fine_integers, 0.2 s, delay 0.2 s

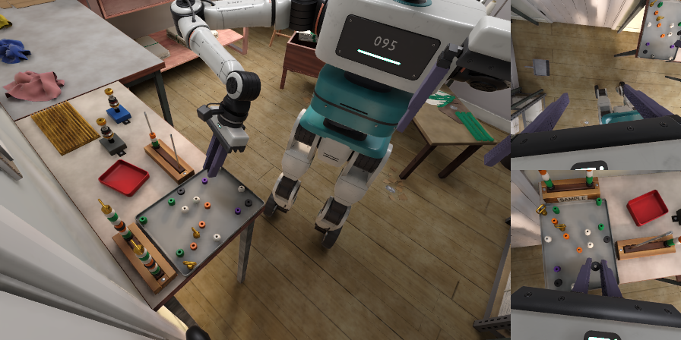R 466 -275 98, 33 -18 -93, -49 -87 -1, 20. L 380 159 393, 0 0 -100, 0 -100 0, 128. Base. Camera 802 10 667, -56 -25 -79, -49 87 8
46551,-27546,9843,29009,-7611,5639,2025,37994,15892,39349,31405,16,-1,12800,0,0,0

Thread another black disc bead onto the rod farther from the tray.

44319,-35731,14971,28960,-7592,5625,1681,37983,15886,39347,31412,17,4,12800,-1,3,1
